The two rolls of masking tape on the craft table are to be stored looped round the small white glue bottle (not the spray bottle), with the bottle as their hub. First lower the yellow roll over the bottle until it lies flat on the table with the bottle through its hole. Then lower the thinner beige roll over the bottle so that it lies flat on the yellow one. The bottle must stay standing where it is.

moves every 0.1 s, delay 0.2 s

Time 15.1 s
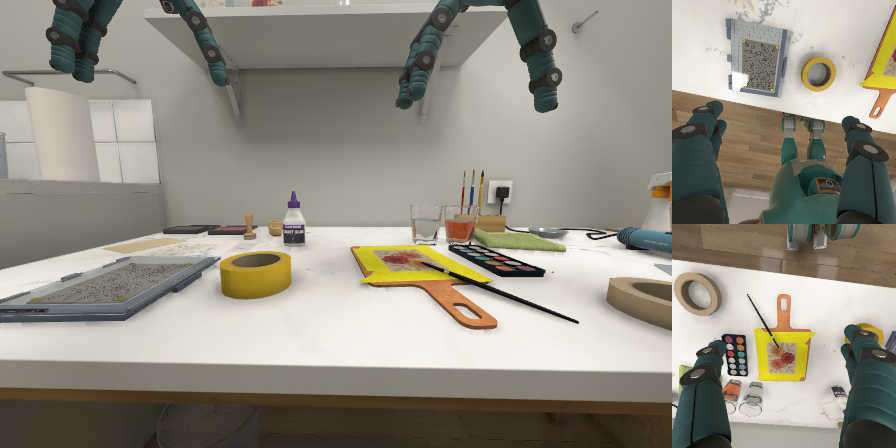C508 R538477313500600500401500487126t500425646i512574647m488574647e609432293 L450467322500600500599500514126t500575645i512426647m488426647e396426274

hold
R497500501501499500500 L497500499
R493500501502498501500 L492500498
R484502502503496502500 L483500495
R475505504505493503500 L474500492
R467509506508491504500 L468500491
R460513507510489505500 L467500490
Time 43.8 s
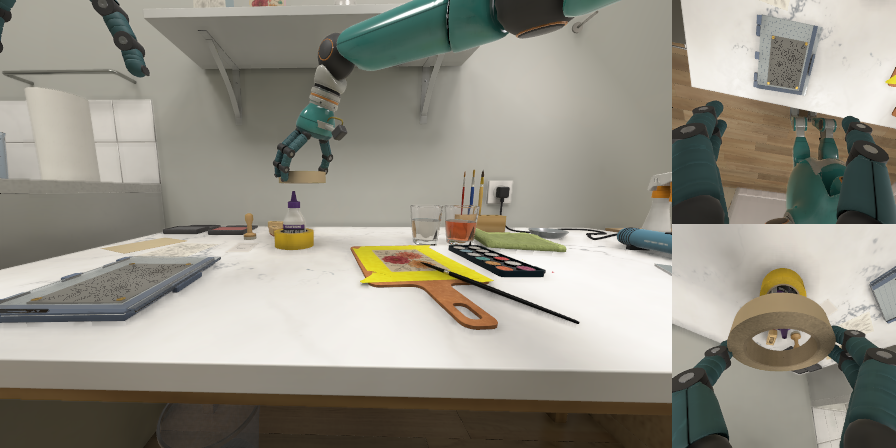C508 R482491388466589530434500425100t500438645i512555646m488556647e555447318 L430467316500600499599500514126t500575645i512426647m488426647e383430263

R498500503
hold
hold
R500499500
hold
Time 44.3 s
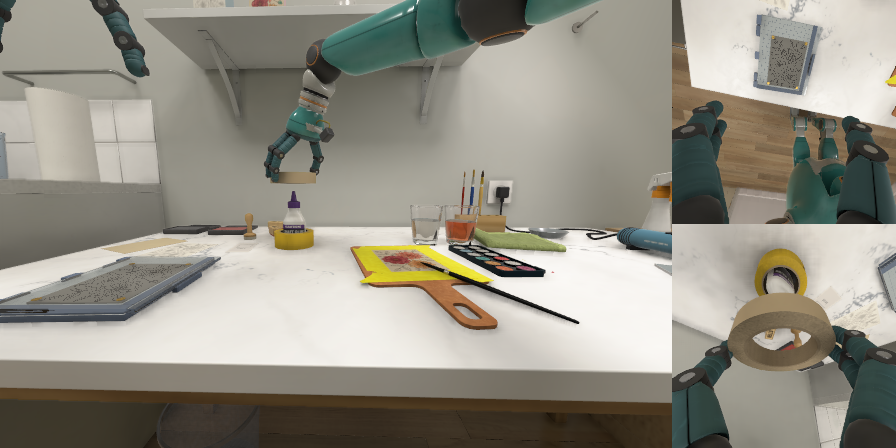C508 R477491391466589531432500426100t500438645i512555646m488556647e547449318 L430467316500600499599500514126t500575645i512426647m488426647e383430263

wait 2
R500504500499500500500
R500510500
R500520500499500500500
R500527501498500500500
R500532501e501514503
R500534500e504513503
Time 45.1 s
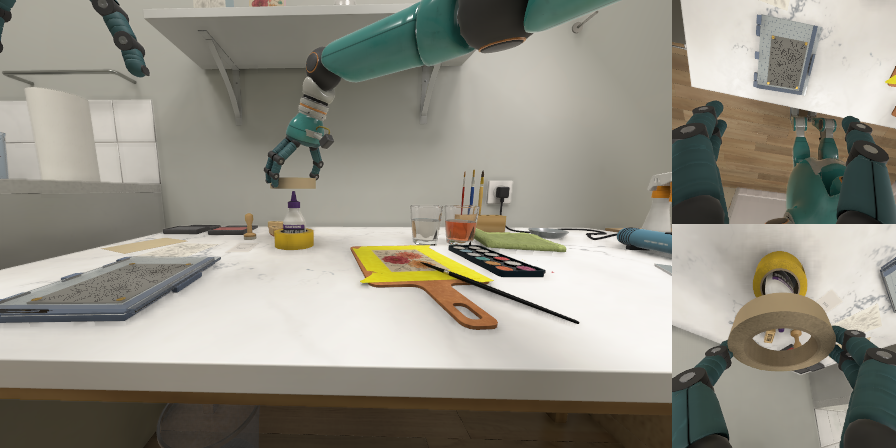C508 R477498391466590529432499426100t500438645i512555646m488556647e547453319 L430467316500600499599500514126t500575645i512426647m488426647e383430263

R501533500e505513503
R500531500
R500525500
R500518500
R500511500
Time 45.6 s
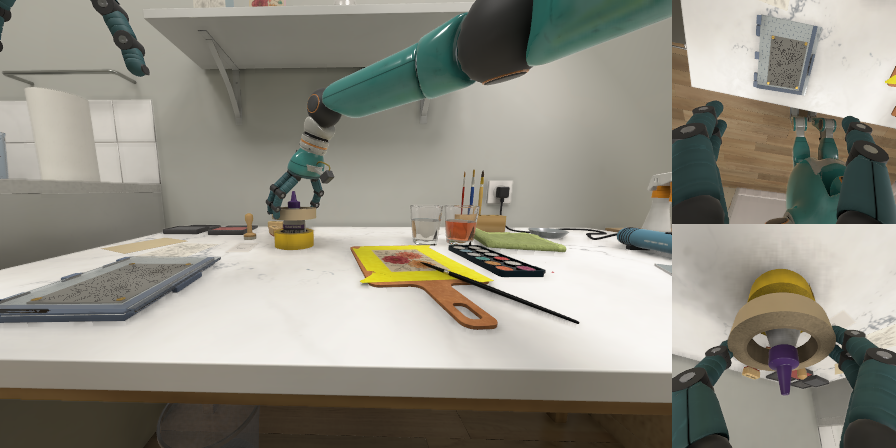C508 R477516391466590528433498426100t500438645i512555646m488556647e549461321 L430467316500600500599500514126t500575645i512426647m488426647e383430263

R500508499
R500504500
hold
hold
Rt500508501i500491500m500494500
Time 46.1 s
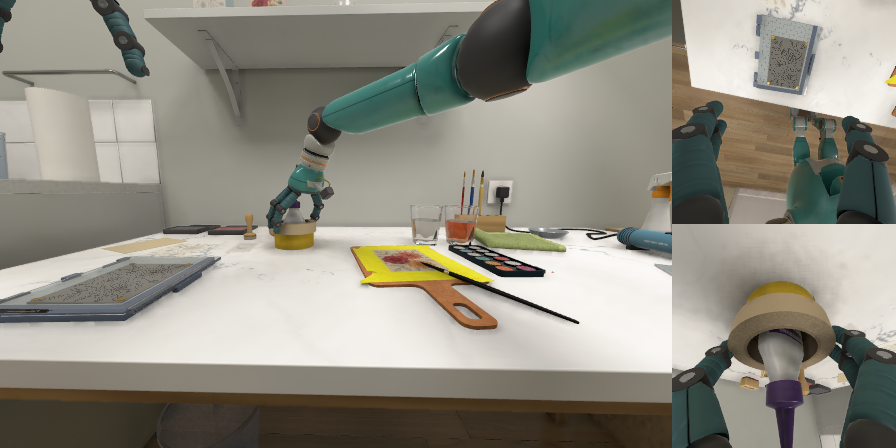C508 R477521391466590529433498426100t500438645i512555646m488556647e549463321 L430467316500600499599500514126t500575645i512426647m488426647e383430263

Rt500503500i500497500m500498500
Rt500499500i500501500m500501500
R500500500t500498500i500502500m500502500
Rt500497500i500503500m500503500
Rt500496500i500504500m500504500
Rt500490500i500513500m500512500
Rt500492501i500515500m500514500
Rt500495501i500512500
Rt500497500m500505500
hold
